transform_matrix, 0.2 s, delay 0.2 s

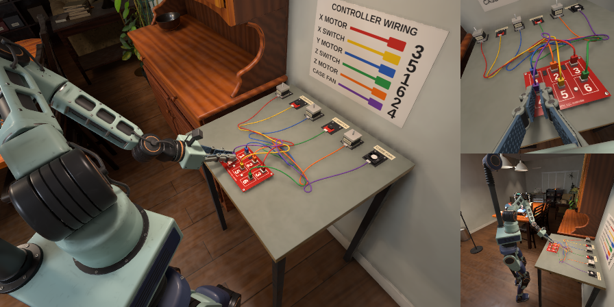R 439 -62 866, 60 -52 -60, -66 -75 0, 11. Base. Camera -77 -351 1507, 60 32 -73, 35 -93 -12
matrix: 0.454 -0.659 0.600 0.439 -0.399 -0.752 -0.524 -0.062 0.796 -0.002 -0.605 0.866; gripper: 0.011
base: 0.000 0.000 0.000

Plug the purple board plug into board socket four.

matrix: 0.457 -0.658 0.598 0.439 -0.400 -0.753 -0.523 -0.062 0.794 0.000 -0.607 0.862; gripper: 0.000
